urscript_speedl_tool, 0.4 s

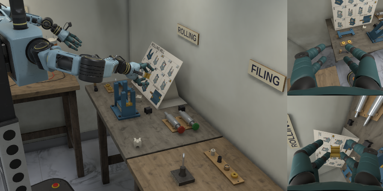R 15 638 1553, 71 47 52, -32 88 -35, 57, tips 19 -37 131, 19 36 131, -19 19 130, -19 -19 130. L -412 612 1990, 76 65 8, 11 0 -99, 47, tips 19 32 131, 19 -31 131, -19 -31 131, -19 31 131. Base. Camera 1681, 0 44 90, 100 0 0

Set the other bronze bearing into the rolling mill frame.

speedl(in_tool([-0.043, -0.045, -0.006, -0.09, 0.20, -1.23]), a=5) # right
rq_move(124) # right
set_thumb([0.000, 0.000, 0.000]) # right
set_index([0.000, 0.000, 0.000]) # right
set_middle([0.000, 0.000, 0.000]) # right
set_ring([0.000, 0.000, 0.000]) # right
speedl(in_tool([0.000, 0.000, 0.000, 0.00, 0.00, 0.00]), a=5) # left
rq_move(148) # left
set_thumb([0.000, 0.000, 0.000]) # left
set_index([0.000, 0.000, 0.000]) # left
set_middle([0.000, 0.000, 0.000]) # left
set_ring([0.000, 0.000, 0.000]) # left
set_base([0.000, 0.000, 0.000])
